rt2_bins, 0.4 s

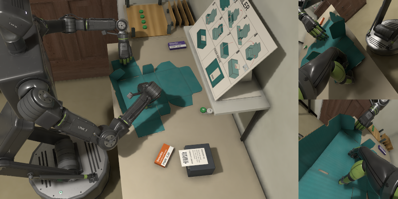R 494 -56 15, 1 1 -100, 4 100 1, 90, tips 15 -8 124, 21 99 125, 5 96 123, -12 100 122, -28 99 105. L 470 249 -6, 0 6 -100, 18 98 6, 4, tips 16 -19 106, 19 -33 78, 6 -44 74, -10 -40 66, -21 -39 60. Base. Camera 204 -891 1184, 22 56 -80, 94 -33 2

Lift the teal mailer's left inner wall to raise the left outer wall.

0 128 128 128 128 128 128 22 128 128 128 128 128 128 128 128 128 128 128 128 128 128 128 128 121 159 128 128 128 246 128 128 128 128 128 128 128 128 128 128 128 128 128 128 128 128 128 128
